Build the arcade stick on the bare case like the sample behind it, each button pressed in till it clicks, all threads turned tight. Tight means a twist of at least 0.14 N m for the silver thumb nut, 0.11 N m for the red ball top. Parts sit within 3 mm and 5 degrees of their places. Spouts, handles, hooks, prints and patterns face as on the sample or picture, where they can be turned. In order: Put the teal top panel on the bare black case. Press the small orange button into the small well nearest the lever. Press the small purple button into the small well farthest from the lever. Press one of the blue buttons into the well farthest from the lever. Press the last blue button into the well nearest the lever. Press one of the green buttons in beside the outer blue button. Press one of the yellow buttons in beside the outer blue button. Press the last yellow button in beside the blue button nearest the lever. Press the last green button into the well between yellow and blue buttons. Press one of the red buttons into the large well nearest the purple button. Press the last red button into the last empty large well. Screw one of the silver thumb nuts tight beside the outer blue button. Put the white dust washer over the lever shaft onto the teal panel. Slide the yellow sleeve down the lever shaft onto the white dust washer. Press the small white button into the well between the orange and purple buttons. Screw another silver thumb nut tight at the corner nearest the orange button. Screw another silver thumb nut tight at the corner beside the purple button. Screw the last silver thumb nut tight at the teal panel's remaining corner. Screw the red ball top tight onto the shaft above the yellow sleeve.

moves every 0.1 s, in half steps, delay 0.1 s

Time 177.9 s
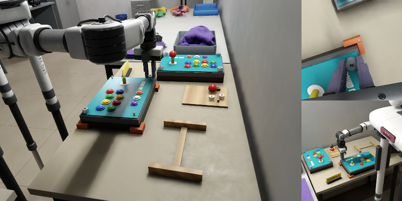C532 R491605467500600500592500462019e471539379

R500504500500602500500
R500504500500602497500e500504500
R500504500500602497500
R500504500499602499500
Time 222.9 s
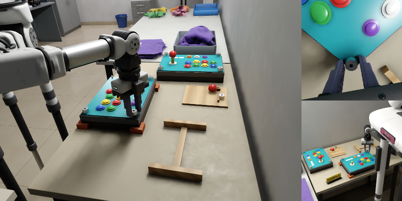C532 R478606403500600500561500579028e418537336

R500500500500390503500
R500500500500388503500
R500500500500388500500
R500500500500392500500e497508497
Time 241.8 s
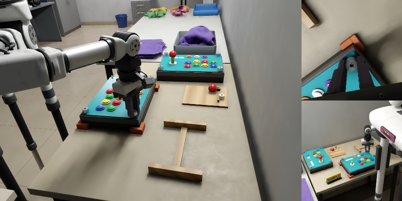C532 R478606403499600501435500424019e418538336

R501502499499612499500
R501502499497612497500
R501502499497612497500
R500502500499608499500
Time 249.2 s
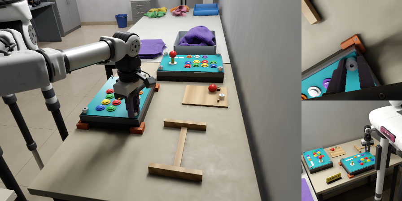C532 R478607403499600501443500418021e418538336

R501500501499612499500
R501500501499612499500
R500500500499600499500
R500502500500572500500
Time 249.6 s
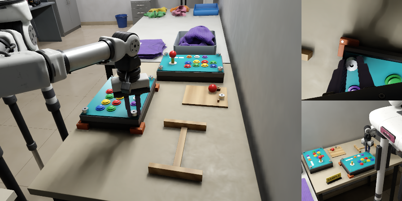C532 R478607403500600500401500486020e418539336

R500500500500492500500
R500500500500468500500
hold
hold
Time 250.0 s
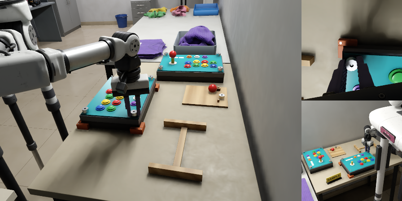C532 R478607403500600500400500491019e418538336

hold
R500500500500498500510
R500500500500498500509
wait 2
R500498500
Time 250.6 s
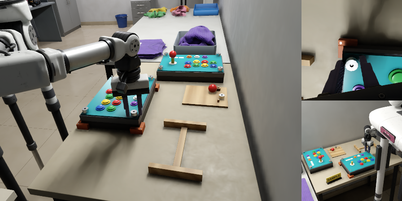C532 R478607403500600500400500491029e418538336

R501482501500498500500
R504462502500496500500
R512462508500484500500
R525474512500472500500
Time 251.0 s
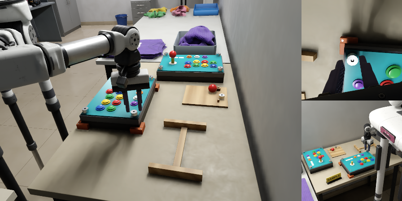C532 R479601403500600500401500488028e419536336

R533486516501464501500
R536494516501462501500
R538500517500462500500
R538502517500464500500
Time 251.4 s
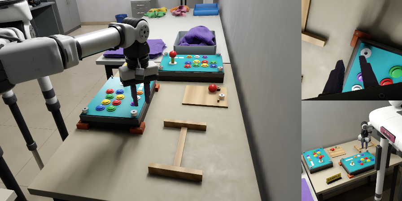C532 R486599407500600500408500462028e425535339

R536502518500464500500
R536502518500462500500e539512519
R538502517500462500500
R538504517500464500500
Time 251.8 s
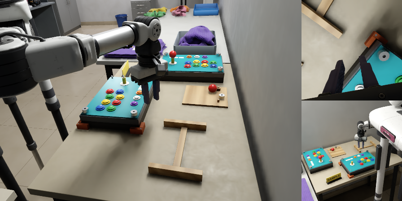C532 R494599411500600500422500437028e434536342

R536504516500464500500
R536502516500464500500
R538502517500464500500
R538502517500462500500
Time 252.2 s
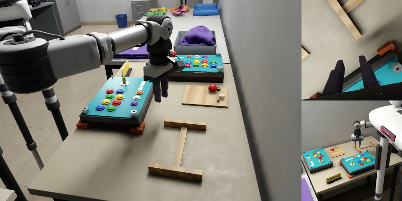C532 R502600414499600500442500418028e441537347

R538502517501462499500
R538502517501464499500
R538502517499464499500
R536504518499462499500
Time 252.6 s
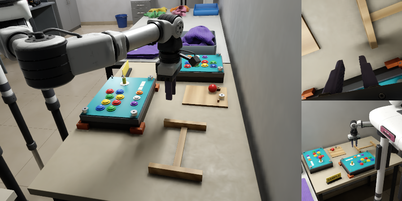C532 R511600418500600500467500405028e448538352

R535504517500462500500
R536502516501464501500
R538502517500464500500
R538502517500464500500
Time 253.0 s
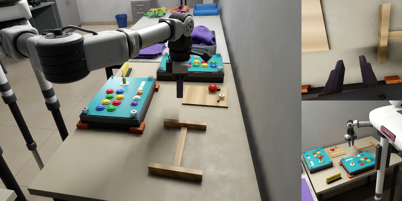C532 R519601421500600500495500400028e454539357

R538502517500464500500e523510525
R535502517500462500500
R536502518500462500500
R538502517501464499500
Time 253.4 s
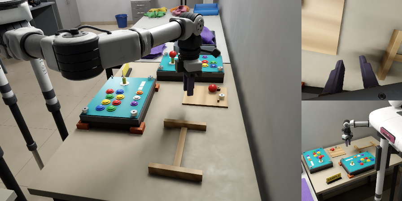C532 R527601425499600500524500403028e460540363

R538504517501464499500
R538504517500462500500
R536502518500462500500
R535502517500464500500
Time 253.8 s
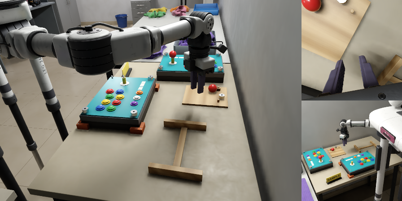C532 R535602429500600500550500413028e466541370

R536502516500464500500
R538504517500462500500
R538504517500462500500
R536504518500464500500
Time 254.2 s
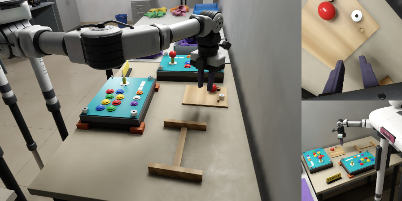C532 R543602433500600500572500431028e471541378

R535502517500464500500
R536502516501462499500
R538504517501462499500
R538506517500464500500
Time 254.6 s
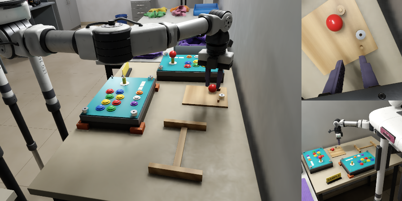C532 R551603436500600500588500453028e475542387

R535508517500464500500
R533512516500464500500
R525516512500474500500
R515516508
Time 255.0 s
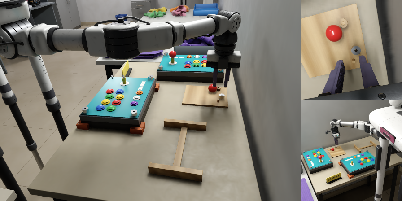C532 R559605440499600500598500478028e479544397

R507510502
hold
hold
R503520500
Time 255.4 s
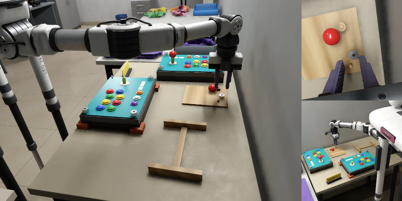C532 R560607441500600500598500480028e480545401

R506538497
R504542499
R501536499
R500526500
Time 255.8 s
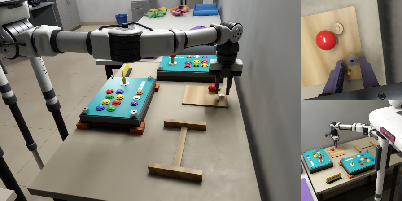C532 R561614440500600500598500480028e480548402

R500518500
hold
hold
R500500500500500500472
